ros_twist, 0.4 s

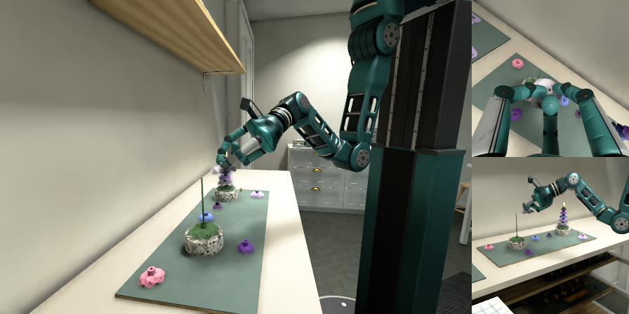R 542 80 1044, 78 -12 -61, -22 -97 -8, 17, tips 0 -15 143, 11 6 153, 19 -11 99. Camera 628 578 1149, -22 -96 -18, -97 22 -1

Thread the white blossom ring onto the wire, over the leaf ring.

twist: {linear: {x: 0.031, y: 0.011, z: -0.002}, angular: {x: 0.01, y: -0.02, z: 0.00}}
gripper: {position: 0.002}
thumb: {thumb_x: 0.000, thumb_y: 0.000, thumb_z: 0.000}
index: {index_x: 0.000, index_y: 0.000, index_z: 0.000}
middle: {middle_x: 0.000, middle_y: 0.000, middle_z: 0.000}
